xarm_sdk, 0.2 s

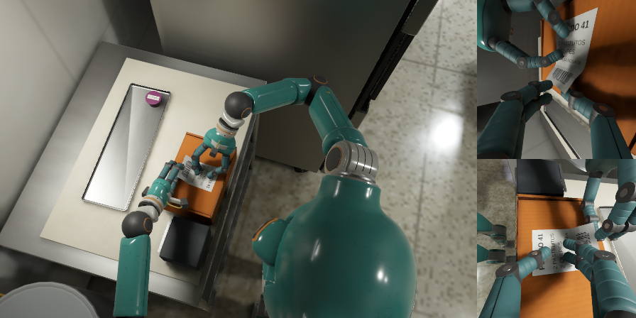R 389 -169 117, 23 59 -77, 97 -6 24, 19, tips 0 -18 145, 12 18 147, -12 18 147. L 462 -137 133, -1 -85 -53, -1 53 -85, 12, tips 0 16 145, 12 -14 147, -12 -14 147. Base. Camera 173 194 1186, 12 -37 -92, -95 -32 1
right.set_servo_cartesian([389.0, -168.9, 117.3, 163.1, -36.2, 96.4])
right.set_gripper_position(125)
right.move_thumb(0.0, -17.7, 145.1)
right.move_index(11.5, 17.9, 147.0)
right.move_middle(-11.5, 18.1, 146.9)
left.set_servo_cartesian([462.4, -136.6, 133.3, -122.0, -0.6, -180.0])
left.set_gripper_position(83)
left.move_thumb(0.0, 15.5, 145.4)
left.move_index(11.5, -13.9, 146.8)
left.move_middle(-11.5, -13.8, 147.1)
base.move(0.0, 0.0, 0.0)

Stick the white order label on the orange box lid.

right.set_servo_cartesian([389.3, -169.8, 106.2, 163.8, -35.6, 95.9])
right.set_gripper_position(144)
right.move_thumb(0.0, -22.8, 147.1)
right.move_index(11.5, 17.8, 147.1)
right.move_middle(-11.5, 13.9, 146.1)
left.set_servo_cartesian([473.2, -137.2, 135.2, -122.1, -0.6, -180.0])
left.set_gripper_position(80)
left.move_thumb(0.0, 15.8, 145.4)
left.move_index(11.5, -14.0, 146.8)
left.move_middle(-11.5, -14.0, 147.1)
base.move(0.0, -0.2, 0.0)
